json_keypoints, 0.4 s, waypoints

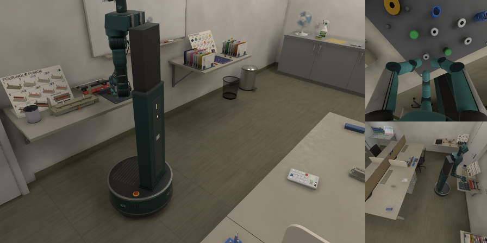R 313 -224 48, 0 0 -100, -99 -13 0, 24, tips 0 -20 152, 18 10 153, -17 10 152. Base. Camera -908 1329 950, 32 -79 -52, -92 -39 2
{"arm": {"points": [312.3, -223.8, 168.2, 334.7, -221.4, 48.3, 291.1, -227.1, 48.1], "thumb": [0.0, -20.4, 152.3], "index": [17.6, 10.2, 152.6], "middle": [-17.5, 10.1, 152.1]}, "base": [0.0, 0.0, 0.000]}

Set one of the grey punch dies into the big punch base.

{"arm": {"points": [312.9, -223.2, 138.7, 335.1, -220.8, 18.8, 291.8, -226.3, 18.6], "thumb": [0.0, -20.2, 152.3], "index": [18.1, 10.0, 152.6], "middle": [-18.0, 9.9, 152.2]}}
